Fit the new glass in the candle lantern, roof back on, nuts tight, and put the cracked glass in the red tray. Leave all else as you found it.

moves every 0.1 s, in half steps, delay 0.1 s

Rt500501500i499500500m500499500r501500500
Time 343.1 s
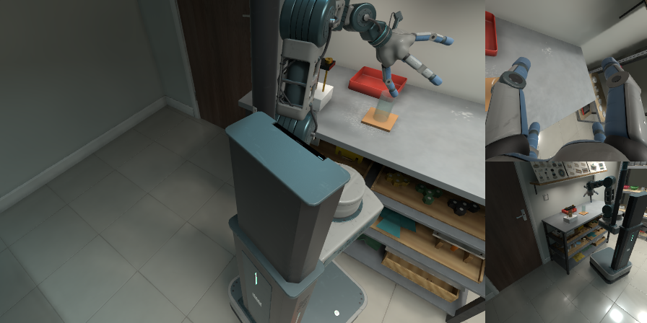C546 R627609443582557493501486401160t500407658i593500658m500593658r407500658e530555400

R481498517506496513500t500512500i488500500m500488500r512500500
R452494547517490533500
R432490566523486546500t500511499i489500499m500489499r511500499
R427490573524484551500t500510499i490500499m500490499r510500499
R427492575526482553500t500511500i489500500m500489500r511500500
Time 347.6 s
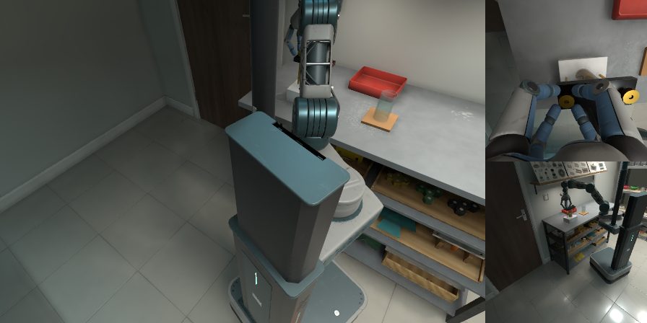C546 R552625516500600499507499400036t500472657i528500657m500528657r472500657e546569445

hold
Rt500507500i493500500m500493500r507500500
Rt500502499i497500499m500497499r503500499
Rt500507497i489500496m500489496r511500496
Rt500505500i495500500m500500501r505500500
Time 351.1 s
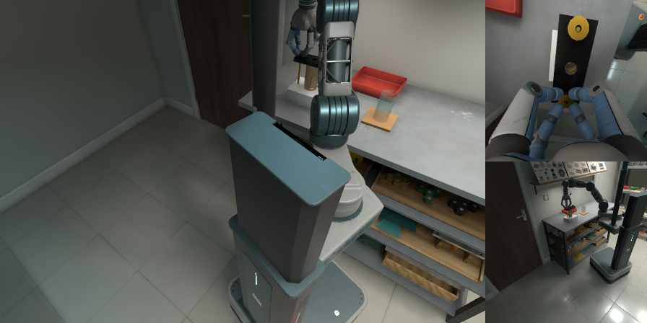C546 R552625516500600500408500460021t500480655i520500656m500521656r480500656e558568446

R500498502500380500500e498502502
R500498502500380500500e498502502
R500498502500380500500e498502502
R500498502502380500500e500502502
R500500502502392500500
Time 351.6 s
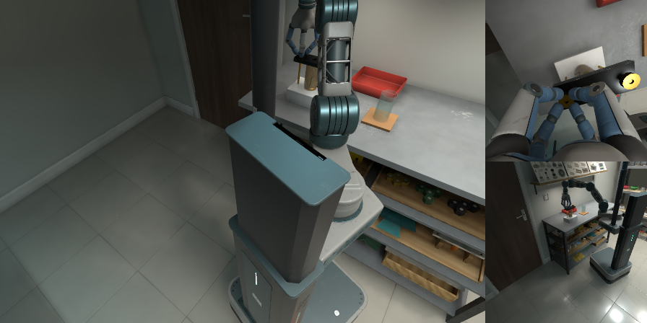C546 R552624516500600500493500400021t500481655i520500656m500521656r480500656e558568446

R500500500500434500500
R500500500500476500500
hold
hold
Rt500506498i486500493m500486493r514500493
Rt500502499i496500498m500496498r504500498
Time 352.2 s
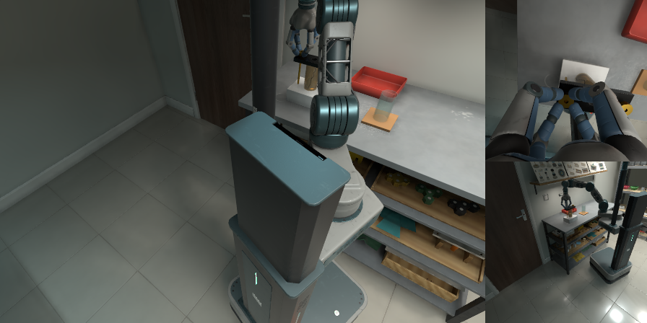C546 R552624516500600500533500406021t500481655i520500656m500521656r480500656e558569447

Rt500499500i501500500m500501500r499500500
Rt500497500i503500500m500503500r497500500
Rt500497500i503500500r497500500
hold
Rm500501500
Rt500498501i503500501m500503501r498500501
R502498500500510500500t500496502i504500501m500503501r497500501
R502492502500550500500m500503501r497500501e480492488
R500486500500592500500t500497501i503500501m500502500r497500501e464490486
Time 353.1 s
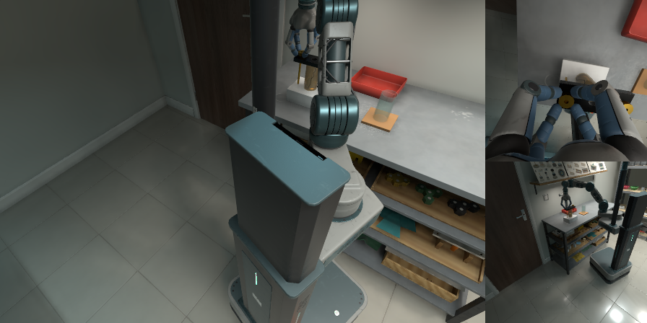C546 R552624516500600500530500405031t500475656i525500656m500526657r475500657e558569446

R496484497500612500500m500502500
R498486502500614500500t500498500
R499492504500614500500
R500500502500614500500
R498504498500614500500
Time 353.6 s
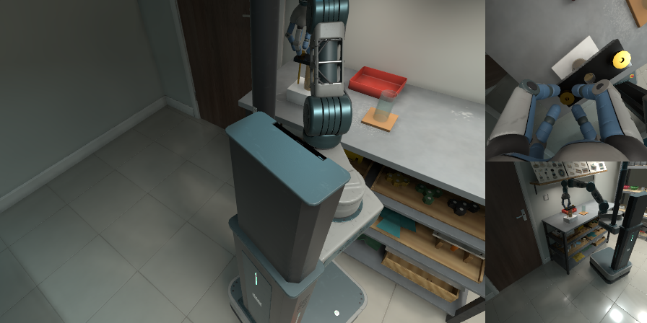C546 R552622516500600500440500420038t500472657i528500657m500528657r472500657e551568445

R501504496500614500500
R501502496498614498500
R500502498498614498500
R502502498498614500500e497500495
R500500500500614500500
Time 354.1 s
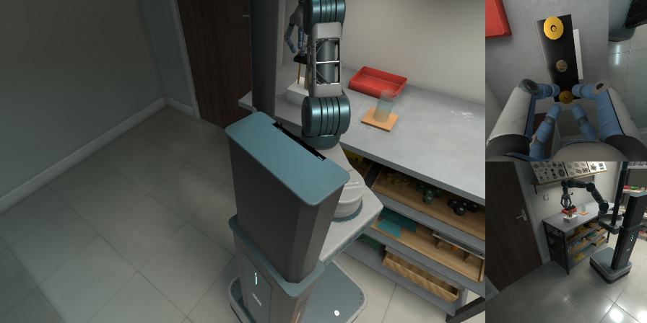C546 R552622516500600500401500512038t500471657i528500657m500528657r472500657e550568445

R496500499500614500500
R500498500500614500500e492504501
R502500498498614500500
R500500498498614500500e491508503
R500498502500614500500
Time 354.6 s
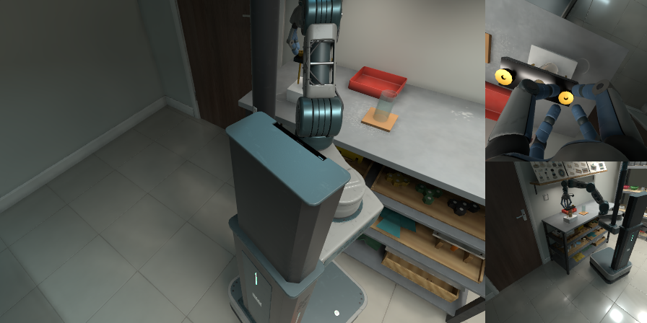C546 R552622516500600500460500592038t500471657i528500657m500528657r472500657e547568445

R502498500500614500500e489508502
R500500500500614500500e487508504
R500500500500614500500e488508502
R498500500500614500500e491506505
R500500498500614500500e491508503
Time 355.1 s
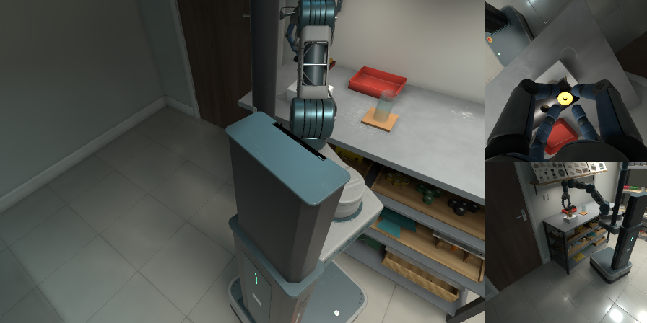C546 R551622516500600500559500581038t500471657i528500657m500528657r472500657e544570445

R502500498500614500500
R500500500500614500500e493510503
R500500500500614500500
R500500500500614500500e493510503
R500498500500614500500
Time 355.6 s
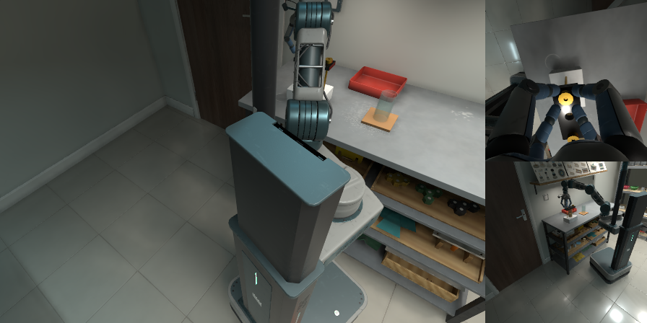C546 R551623516500600500599500489038t500471657i528500657m500528657r472500657e543572446

R500500498500614500500e493508505
R500502500500614500500
R498500500500606500500
R500500500500572500500e498506502
R502500500500536500500
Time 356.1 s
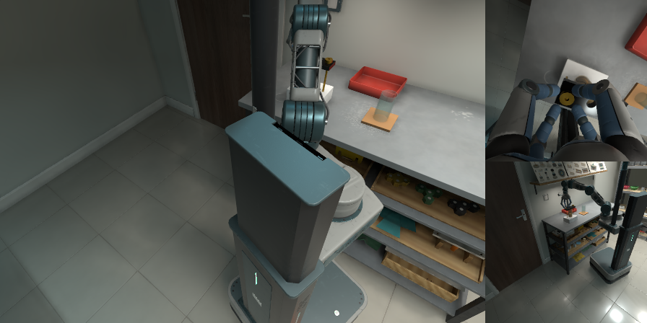C546 R551622516500600500543500410038t500471657i528500657m500528657r472500657e541574446

R500500498498520500500
R500500498498518500500
R502502500500516500500
R500500500500516500500
R498500500500518500500
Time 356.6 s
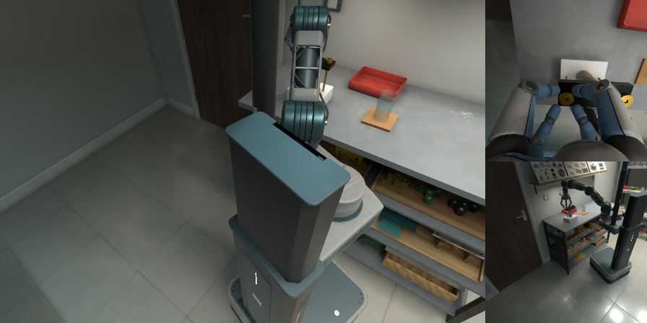C546 R551623516500600500519500402038t500471657i528500657m500528657r472500657e541575447

R500500500500518500500
R500500498500518500500
R500500498500518500500
R501498504500518500500e494528513
R501498506500516500500e489576531
